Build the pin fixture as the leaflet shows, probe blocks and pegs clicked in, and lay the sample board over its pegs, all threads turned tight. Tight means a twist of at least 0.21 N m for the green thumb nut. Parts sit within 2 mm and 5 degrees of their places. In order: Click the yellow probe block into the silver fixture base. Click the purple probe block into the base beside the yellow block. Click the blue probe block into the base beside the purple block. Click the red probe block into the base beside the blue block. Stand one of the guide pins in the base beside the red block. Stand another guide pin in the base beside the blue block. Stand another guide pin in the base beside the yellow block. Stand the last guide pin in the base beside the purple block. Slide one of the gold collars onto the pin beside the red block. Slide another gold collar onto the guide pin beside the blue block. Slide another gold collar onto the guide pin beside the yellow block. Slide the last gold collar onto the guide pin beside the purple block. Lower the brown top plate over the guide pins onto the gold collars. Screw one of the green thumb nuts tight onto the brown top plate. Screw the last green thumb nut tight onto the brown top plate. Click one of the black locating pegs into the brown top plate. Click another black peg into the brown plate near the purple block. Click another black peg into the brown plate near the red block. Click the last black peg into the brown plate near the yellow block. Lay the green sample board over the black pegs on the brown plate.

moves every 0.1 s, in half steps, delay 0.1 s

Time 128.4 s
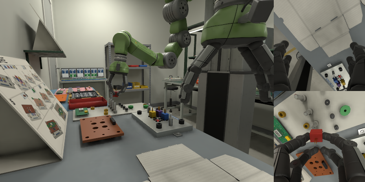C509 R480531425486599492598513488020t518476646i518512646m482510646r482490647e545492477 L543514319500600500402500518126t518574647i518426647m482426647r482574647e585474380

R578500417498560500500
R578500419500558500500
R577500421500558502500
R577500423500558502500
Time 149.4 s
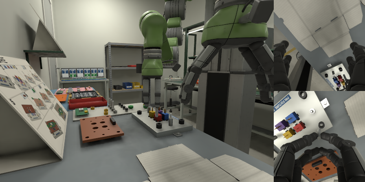C509 R515532375500600501488501401004t519490646i518510646m482505644r482494644e541488445 L543514319500600500402500518126t518574647i518426647m482426647r482574647e585474380

R502522500
R499510504
Rt500510495i500485493m500491495r500510495
Rt500506497i500491496m500496498r500504498
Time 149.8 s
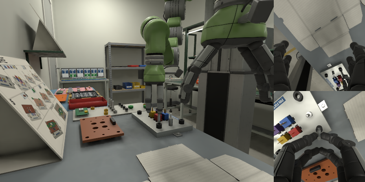C509 R515536374500600500488500401004t519490646i518510646m482505644r482494644e542489445 L543514319500600500402500518126t518574647i518426647m482426647r482574647e585474380

hold
hold
R500506502
R500512502
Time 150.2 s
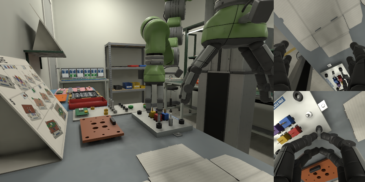C509 R515536374500600500489500401005t519489646i518510646m482505644r482493644e542489445 L543514319500600500402500518126t518574647i518426647m482426647r482574647e585474380

R500510502
hold
hold
hold
